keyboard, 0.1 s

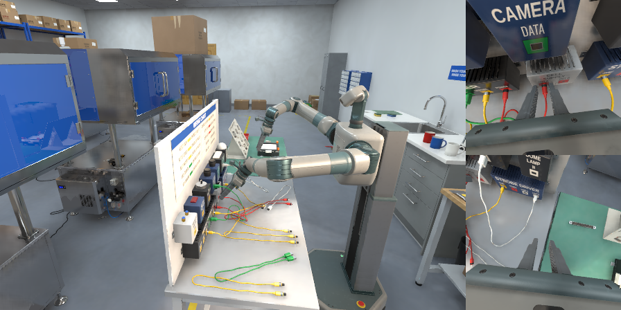R 179 572 1663, -31 95 4, 0 -4 100, 30. L -59 733 1286, -61 79 8, 12 0 99, 30. Base. Camera 1623, 0 35 94, 100 0 0

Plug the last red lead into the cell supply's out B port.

R> d4 f7 s13 i2 q7 l3 L> r1
